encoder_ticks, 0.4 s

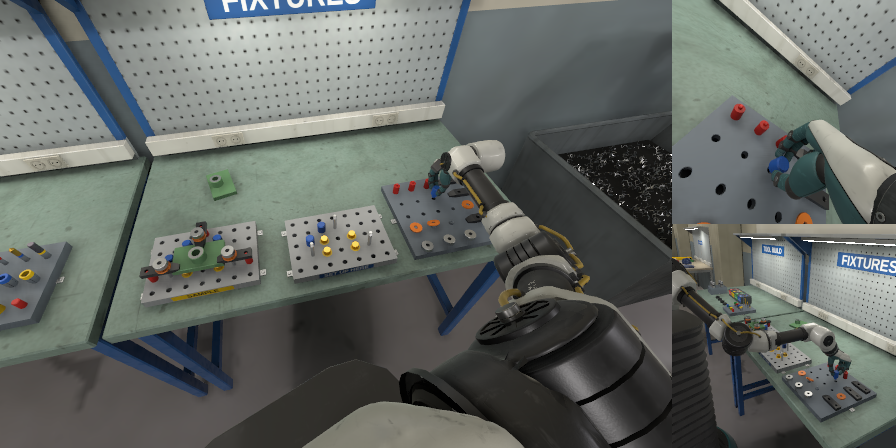R joints 18 51 65 48 -54 0, 467 -640 927, 0 0 -100, 95 -32 0, 17, tips 15 31 124, 24 62 125, 6 63 125, -10 40 63, -21 39 57. Torso joints 437. Base. Head -30 50. Camera 59 -45 1535, 56 -32 -77, -50 -87 0
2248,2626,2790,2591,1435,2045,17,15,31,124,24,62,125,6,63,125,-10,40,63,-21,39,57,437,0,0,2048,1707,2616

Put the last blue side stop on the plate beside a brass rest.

2166,2653,3005,2593,1368,2126,2,16,42,121,23,57,123,6,57,123,-10,40,59,-20,40,54,437,0,0,2048,1708,2616
